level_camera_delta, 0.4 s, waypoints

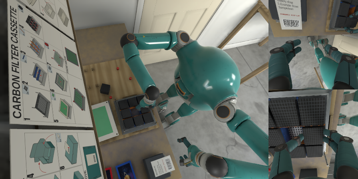R 173 943 303, 1 100 0, 95 -1 30, 49, tips 0 -33 145, 12 33 146, -12 33 147. L 332 818 55, -13 94 30, -28 -33 90, 67, tips 0 43 145, 12 -42 147, -12 -42 147. Base. Camera 1004, 10 91 41, 99 -11 0

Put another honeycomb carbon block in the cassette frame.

R500500500500500500505t500497500i500503500m500503500 L500500500500500500499t500500500i500500500m500500500
